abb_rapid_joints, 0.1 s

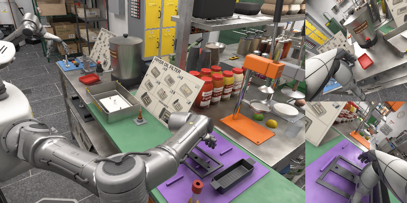R joints 66 102 -68 98 -95 49 -150, 587 -518 57, 4 -3 -100, 98 -19 4, 104, tips 7 -24 126, 25 126 126, 7 126 126, -11 127 122. L joints 6 91 35 124 93 -94 36, 464 489 233, 0 0 -100, -100 0 0, 104, tips 9 10 133, 25 -112 135, 7 -113 135, -11 -113 131. Torso joints 586. Base. Camera -10 -840 676, 61 60 -51, 72 -69 4
T_ROB_R: MoveAbsJ [65.7,102.1,-68.2,97.6,-95.1,49.0,-150.0], vmax, fine, tool0;
T_ROB_R: g_MoveTo 103.7;
T_ROB_R: Set_thumb [7.0,-24.4,126.4];
T_ROB_R: Set_index [24.6,126.2,125.8];
T_ROB_R: Set_middle [6.8,126.3,126.4];
T_ROB_R: Set_ring [-10.9,126.8,122.4];
T_ROB_L: MoveAbsJ [6.4,91.5,35.3,123.5,92.6,-93.5,36.0], vmax, fine, tool0;
T_ROB_L: g_MoveTo 103.7;
T_ROB_L: Set_thumb [8.8,9.9,133.1];
T_ROB_L: Set_index [24.9,-112.5,134.8];
T_ROB_L: Set_middle [6.5,-112.6,135.3];
T_ROB_L: Set_ring [-11.4,-113.2,131.3];
Set_torso [586.5];
Set_base [0.0,0.0,0.0];

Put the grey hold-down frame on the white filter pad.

T_ROB_R: MoveAbsJ [65.1,101.5,-68.5,97.6,-96.0,48.1,-149.3], vmax, fine, tool0;
T_ROB_R: Set_thumb [6.9,-23.7,125.7];
T_ROB_R: Set_index [24.8,126.6,126.6];
T_ROB_R: Set_middle [6.9,126.3,126.3];
T_ROB_R: Set_ring [-10.8,126.8,122.4];
T_ROB_L: MoveAbsJ [6.4,91.5,35.2,123.5,92.6,-93.5,36.0], vmax, fine, tool0;
